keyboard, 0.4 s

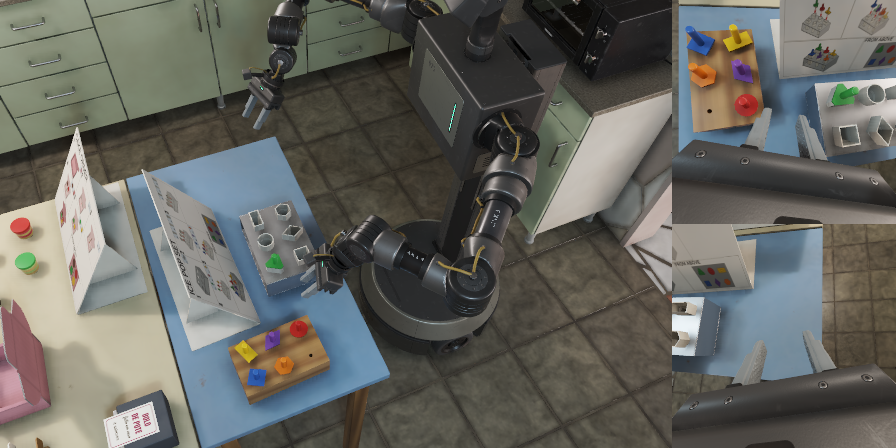R -227 1315 1308, -47 81 -35, -59 0 80, 52. L -49 1340 752, -57 82 -5, -9 0 100, 35. Camera 1501, 2 82 58, 100 -2 0

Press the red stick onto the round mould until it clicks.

L> d13 f13 s56 e1
